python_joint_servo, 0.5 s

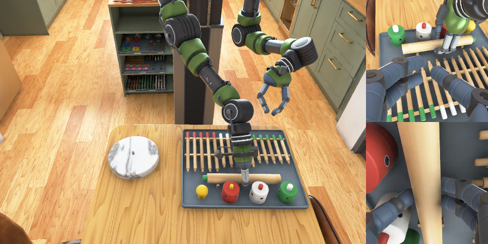R joints -33 44 32 -27 -35 -128, 685 154 983, 8 18 -98, -100 -1 -9, 25, tips 0 -21 144, 12 21 146, -12 21 146. L joints 26 -9 120 64 -96 44, 520 242 1139, 79 -22 -58, -26 -96 0, 8, tips 0 13 145, 12 -12 147, -12 -12 147. Torso joints 816. Base. Camera 1237 -34 1762, -72 -2 -69, -3 100 0
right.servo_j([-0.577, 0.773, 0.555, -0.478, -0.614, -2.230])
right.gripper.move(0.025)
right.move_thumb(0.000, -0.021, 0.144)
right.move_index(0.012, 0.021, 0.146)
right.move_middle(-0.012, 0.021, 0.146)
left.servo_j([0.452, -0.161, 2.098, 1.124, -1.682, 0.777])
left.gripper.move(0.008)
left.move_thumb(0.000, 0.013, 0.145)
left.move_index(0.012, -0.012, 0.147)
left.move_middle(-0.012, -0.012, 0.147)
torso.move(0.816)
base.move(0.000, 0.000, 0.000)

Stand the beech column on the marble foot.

right.servo_j([-0.538, 0.676, 0.888, -0.307, -0.869, -2.284])
right.gripper.move(0.010)
right.move_thumb(0.000, 0.009, 0.129)
right.move_index(0.012, -0.002, 0.138)
right.move_middle(-0.012, -0.001, 0.138)
left.servo_j([0.451, -0.162, 2.097, 1.124, -1.681, 0.776])
left.move_thumb(0.000, 0.014, 0.146)
